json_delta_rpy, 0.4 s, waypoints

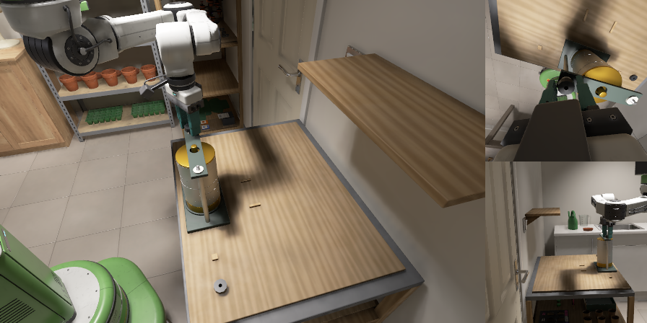R 506 -189 249, 0 0 -100, -2 -100 0, 40. Base. Camera 203 -724 658, 50 54 -67, 72 -69 -2

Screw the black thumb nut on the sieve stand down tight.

{"arm": {"position": {"x": -0.1, "y": 0.0, "z": 0.1}, "rotation": {"roll": 0.0, "pitch": 0.0, "yaw": 2.7}, "grip": 0.00}}
